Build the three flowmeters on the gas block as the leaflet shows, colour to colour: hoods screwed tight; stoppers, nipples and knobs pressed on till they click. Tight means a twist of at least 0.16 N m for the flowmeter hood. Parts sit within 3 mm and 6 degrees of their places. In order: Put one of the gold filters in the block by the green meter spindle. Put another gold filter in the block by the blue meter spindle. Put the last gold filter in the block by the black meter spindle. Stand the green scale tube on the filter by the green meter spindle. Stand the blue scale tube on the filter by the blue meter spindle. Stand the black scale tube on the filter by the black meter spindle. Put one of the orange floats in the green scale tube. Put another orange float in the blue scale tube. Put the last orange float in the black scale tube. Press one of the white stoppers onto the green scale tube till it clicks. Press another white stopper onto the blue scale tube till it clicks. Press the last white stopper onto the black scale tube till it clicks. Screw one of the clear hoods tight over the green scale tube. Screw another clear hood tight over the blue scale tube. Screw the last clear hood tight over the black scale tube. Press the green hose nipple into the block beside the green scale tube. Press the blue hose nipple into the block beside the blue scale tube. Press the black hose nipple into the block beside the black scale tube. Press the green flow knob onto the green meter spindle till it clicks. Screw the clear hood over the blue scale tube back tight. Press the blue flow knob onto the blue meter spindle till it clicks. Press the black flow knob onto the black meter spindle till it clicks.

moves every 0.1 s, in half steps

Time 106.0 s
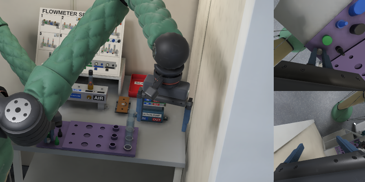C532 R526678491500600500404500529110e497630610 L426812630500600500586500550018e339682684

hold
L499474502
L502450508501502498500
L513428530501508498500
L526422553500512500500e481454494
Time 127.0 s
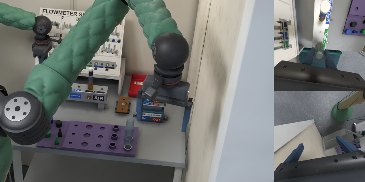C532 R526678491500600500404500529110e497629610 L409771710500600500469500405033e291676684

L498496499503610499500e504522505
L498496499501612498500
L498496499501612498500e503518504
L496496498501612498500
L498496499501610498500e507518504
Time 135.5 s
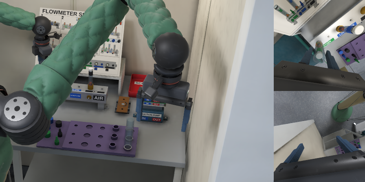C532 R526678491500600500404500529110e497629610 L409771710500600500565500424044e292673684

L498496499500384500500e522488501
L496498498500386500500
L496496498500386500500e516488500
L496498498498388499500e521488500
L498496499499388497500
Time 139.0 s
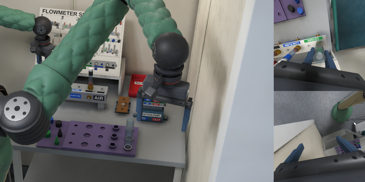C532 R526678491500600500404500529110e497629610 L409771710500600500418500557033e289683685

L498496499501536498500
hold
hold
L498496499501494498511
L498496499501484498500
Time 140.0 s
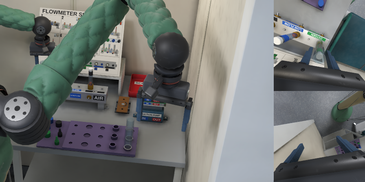C532 R526678491500600500404500529110e497629610 L409771710501600501402501482044e289681685

L496496498498390499500e517498502
L498498499498386499500
L498498499500386500500e515494501
L497498496500388500500
L497496496500384500500e515492501
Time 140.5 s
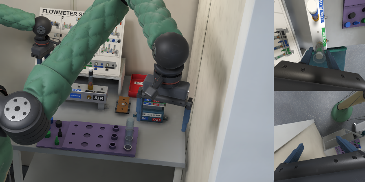C532 R526678491500600500404500529110e497629610 L409771710500600500467500406044e290678684

L496496498499388497500e515492501
L498496499501388498500
L496498498500386500500e520492502
L499496497498386499500
L498496499498384499500e518492501
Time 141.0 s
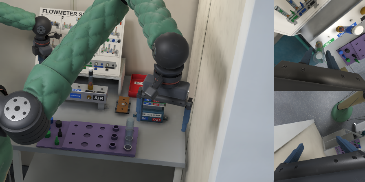C532 R526678491500600500404500529110e497629610 L409771710501600500564500424044e292673684

L496500498498384499500
L496496498500384500500e518490501
L496496498500386500500e521486500
L498496499500388500500
L498498499500384500500e521488500
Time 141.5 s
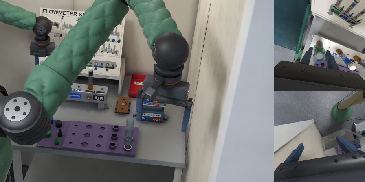C532 R526678491500600500404500529110e497629610 L409771710500600500600500508044e294668683

L496496498501384498495
L496496498501386498500e523484499
L496500498498390499495
L498496499499418497495e521492500
L496496498500466500500
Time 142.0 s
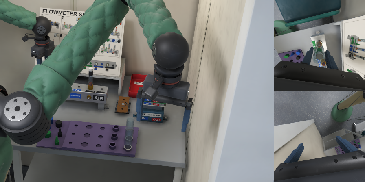C532 R526678491500600500404500529110e497629610 L409771710501600500550499586039e297662682

L496496498500526500495
L499498497500578500495e501532510
L496498498500606500500
L496498498500614500495e497536510
L496498498500614500500
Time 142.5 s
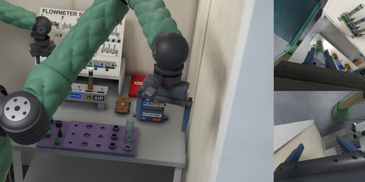C532 R526678491500600500404500529110e497629610 L409771710500600500596500529033e295666683

L498498499502610501504e502532508
L498498499502610501500e503528506
L498498499501610498500e503528506
L498498499503610499500
L498498499503612499500e503526506
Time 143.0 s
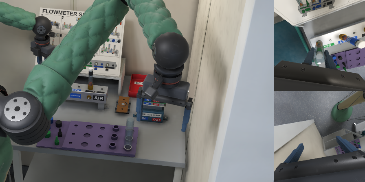C532 R526678491500600500404500529110e497629610 L409771710500600500575500434033e292672683

L498498499503610499500
L498498499503610499500e503528506
L498498499503612499500e502526505
L498498499503610499500e504522505
L498498499503610499500
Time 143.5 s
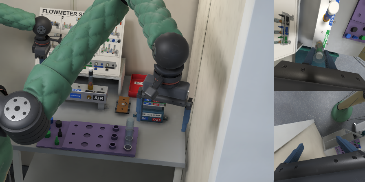C532 R526678491500600500404500529110e497629610 L409771710500600500483500401033e291676684

L498498499503610499500e504522505
L498498499503610499500
L498498499503610499500e503520504
L498498499501610498500e507518504
L498498499501612498500
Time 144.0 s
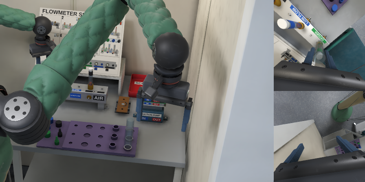C532 R526678491500600500404500529110e497629610 L409771710500600500408500462033e290680685

L498498499501612498500e503522504
L498498499501602498500
L498498499501588498500e505516503
L498498499501576498500
L497498496501564498504
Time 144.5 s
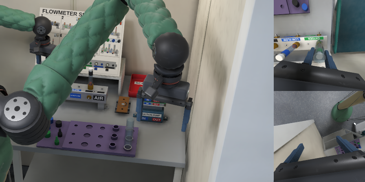C532 R526678491500600500404500529110e497629610 L409771710500600500407500536033e289682685

L497498496501550498500
L496498498500536500500e510508503
L496498498500526500500
L496498498500518500500
hold
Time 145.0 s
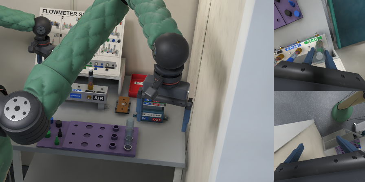C532 R526678491500600500404500529110e497629610 L409771710500600500421500561033e289683685

hold
hold
hold
L498498499500504500511
hold
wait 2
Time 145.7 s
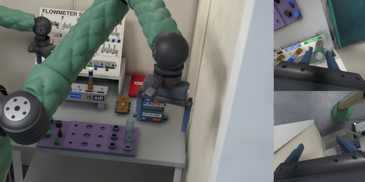C532 R526678491500600500404500529110e497629610 L409772710500600500422500563044e289683685

L497488496
L497466496
L500442496500496500500
L511418488500486500500e515464497
L529416477501470498503e530458498
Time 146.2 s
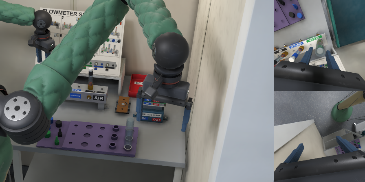C532 R526678491500600500404500529110e498629610 L410761709500600500419500559044e288678684

L551438462500452500500e551470503
L564468453500438500500e570482506
L570488452500434500500e579488507
L570494452498432499500e577492506
L566498450498432499500e578494504
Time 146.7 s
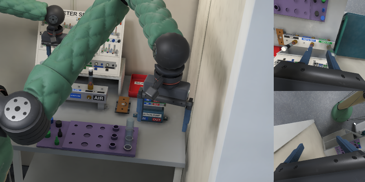C532 R527678491500600500404500528110e497629610 L427753698500600500400500509047e303670684

L566500450500432500500e579496502
L567498448501432498500e582494500
L566498450501432498500e582494497
L568500451500432500500e583494493
L568504451498432499500e584496492
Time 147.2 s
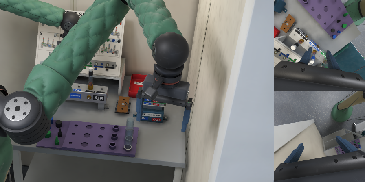C532 R526678491500600500404500529110e497629610 L446753685500600501414500449047e323666683

L568506451498432499500
L568508451500434500500
L568512451500434500500e586504485
L569514449501432498500e588502482
L565514451501432498500e586508481
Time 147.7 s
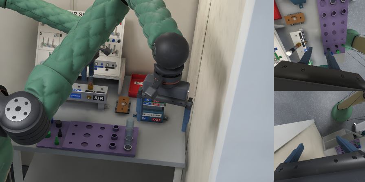C532 R527678491500600500404500529110e497629610 L465757672500600500460500408047e344663679

L566518450500432500500e588510477
L568522451500432500500e590512474
L568522451501434498500e589514471
L568524451501432498500e588516468
L568526451499432497500e589520467
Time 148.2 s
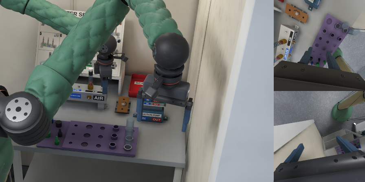C532 R527678491500600500404500529110e497629610 L484764659500600500522500402047e365663671

L568526451499432497500e588522464
L565524451500434500500e586524460
L567526448500432500500e591526454
L566526450501434498500
L564528453501438498500e575560468
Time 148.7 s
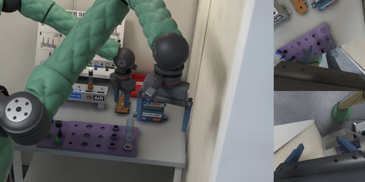C532 R527678491500600500404500529110e497629611 L502771646500600500574500433047e386665660

L552532463500448500500e556576481
L532534474498464499500e538582493
L515524485501480498500e518566501
L502512496
hold
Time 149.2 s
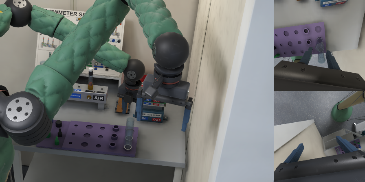C532 R526678492500600500404500529110e496629611 L511779640500600500591500458047e393678659

hold
hold
L499496497
hold
hold
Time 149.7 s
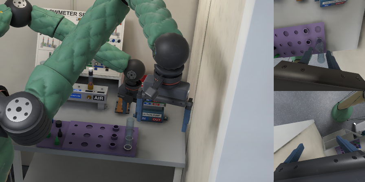C532 R527678491500600500404500529110e496629611 L511779640500600500590500457047e394678658

hold
hold
hold
hold
L500514500
L501530503
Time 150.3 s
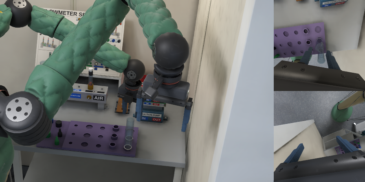C532 R526678491500600500404500529110e496629611 L511780640500600500590500457047e394679658

L500540500
L498540499e512558500
L496542498e504572505
L496540498
L496530498
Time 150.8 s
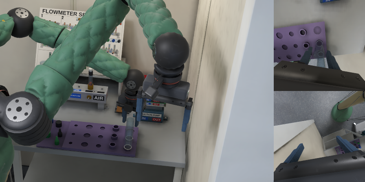C532 R526678492500600500404500529110e496629611 L512792640500600500590500457047e394691660

L496520498
hold
hold
L496496498500500500495
hold
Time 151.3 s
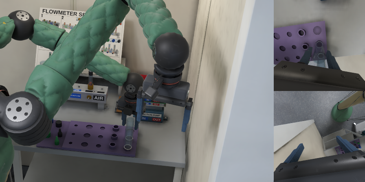C532 R526678491500600500404500529110e496629611 L512795640500600500590500457047e395693660

hold
L498496499500500500495
hold
L496496498501500498495
L496496498
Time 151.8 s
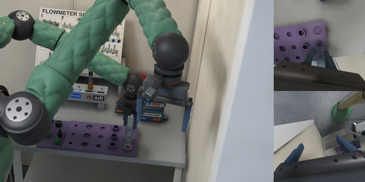C532 R527678491500600500404500529110e496629611 L512795640500600500590500457033e395693660

L498496499500500500495
hold
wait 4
L496496498
L495496497
hold
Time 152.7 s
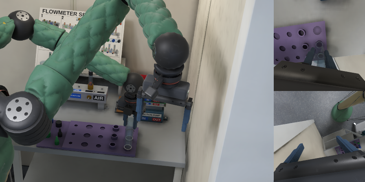C532 R526678491500600500404500529110e496629611 L512795640500600500590500457033e395693660

hold
hold
L495474502500498500500
L486452508500494500500
L464434528500482500500e470466518
L442434548500468500500e450460529
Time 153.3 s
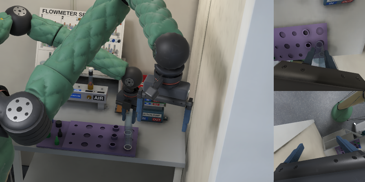C532 R527678491500600500404500529110e496629611 L508787643500600500593500463033e390687662

L428434561500460500500e438458534
L424442563498460499500e433464534
L424448563500460500500e435470531
L424446563500458500500e434470528
L424444563499456502500e432468524
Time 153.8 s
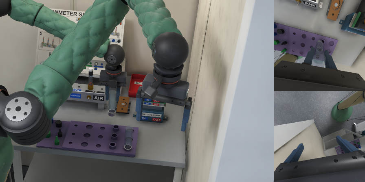C532 R526678492500600500404500529110e497629611 L489772660501600500600499500033e370673672

L424446563499458502500e433474523
L423446565500458500500e435472519
L421446566500458500500e431472517
L421446564500460500500e436474513
L421446564500458500500e435474510
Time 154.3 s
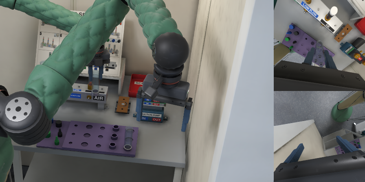C532 R526678491500600500404500529110e497629610 L471760676500600500594500534033e348661677

L423444565500458500500e439476508
L423444565500458500500e440476506
L423446565500458500500e441478504
L423446565500456500500
L424448563499458502500
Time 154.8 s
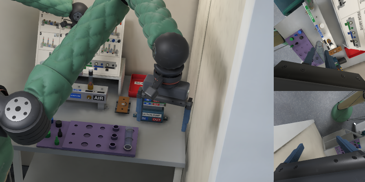C532 R526678491500600500404500529110e497629610 L450745696501600500571499571033e328652678

L428454561499462502500
L442478548500468500500e470496502
L457508533502476501500
L476534519502488501500
L490550506
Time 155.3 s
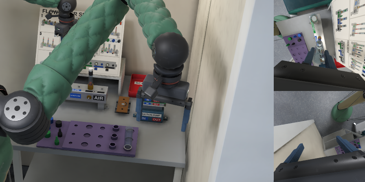C532 R526678491500600500404500529110e497629610 L437743708500600500550500586033e318650678

L496556498
L497556496e521538512
L497556496e524538511
L497554496e523540513
L496546498e521538512
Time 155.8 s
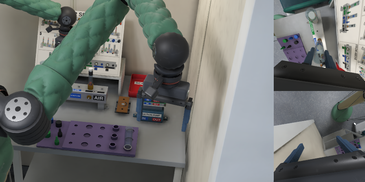C532 R526678491500600500404500529110e497629610 L437758708500600500550500586033e320657681

L496538500e518534510
L498520499
hold
hold
L496496498
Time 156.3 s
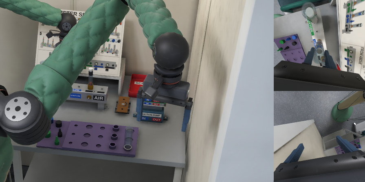C532 R526678491500600500404500529110e497629610 L437764708500600500550500586033e321660682

hold
L496500498
L496504498
L496506498
L496506498
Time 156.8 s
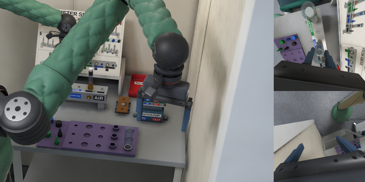C532 R526678491500600500404500529110e497629610 L436766708500600500550500586033e321661682

L496506498
L496506498
hold
hold
hold
L498504499502500501504
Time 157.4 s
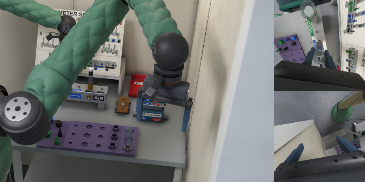C532 R526678491500600500404500529110e497629610 L436767708500600500550500586033e321662682

L498510499
L498512499
L496510498
L496506498
L496502498500506500500
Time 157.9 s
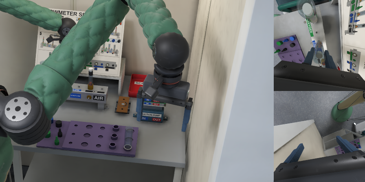C532 R526678491500600500404500529110e497629610 L436770708499600501550500586033e322664682

L498498499500544500500e511524506
L498498499500586500500
L498498499500606500500e501538510
L498498499500612500500
L497498496499612502500e501542510
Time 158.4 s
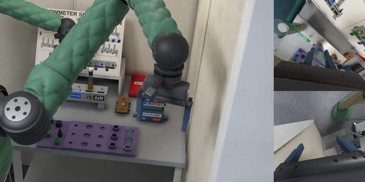C532 R526678491500600500404500529110e497629610 L436770708500600501595500531033e320669684

L497498496499610502500e502538508
L497498496499612502500e505536507
L497498496499610502500e508534507
L496498498499612502500
L496498498499610502500e511532506
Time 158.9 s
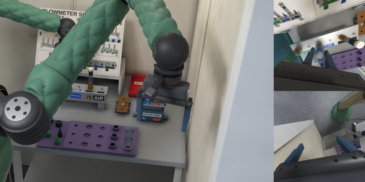C532 R526678491500600500404500529110e497629610 L437770708500600501582500443033e317675686

L496498498499610502500
L496498498501612503500e513530505
L496498498501610503500
L496498498501612503500e510524503
L496498498501612503500
